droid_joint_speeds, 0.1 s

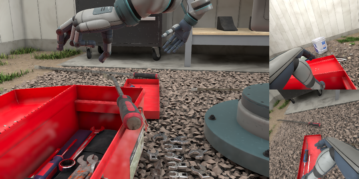R joints 137 29 17 120 34 25 23, 566 -134 253, 46 71 -54, 40 -71 -59, 93, tips 15 -10 122, 21 103 119, 4 105 123, -13 105 119, -28 101 98. L joints 136 4 -57 137 -60 81 41, 388 499 303, 51 -4 -86, -64 -68 -35, 83, tips 15 0 122, 24 -98 121, 6 -98 123, -9 -32 78, -18 -33 70. Torso joints 147. Camera -96 908 391, 60 -75 -28, -78 -63 -1

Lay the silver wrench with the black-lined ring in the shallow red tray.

[-0.02, -0.02, -0.10, -0.19, 0.12, -0.22, -0.05, 0.00, 0.000, 0.000, 0.000, 0.000, 0.000, 0.000, 0.000, 0.000, 0.000, 0.000, 0.000, 0.000, 0.000, 0.000, 0.000, -0.30, 0.22, -0.04, -0.31, -0.39, -0.27, 0.08, 0.24, -0.001, -0.026, 0.002, 0.000, 0.024, 0.003, 0.000, 0.038, 0.001, 0.000, 0.012, -0.006, 0.000, 0.000, 0.000, 0.000]
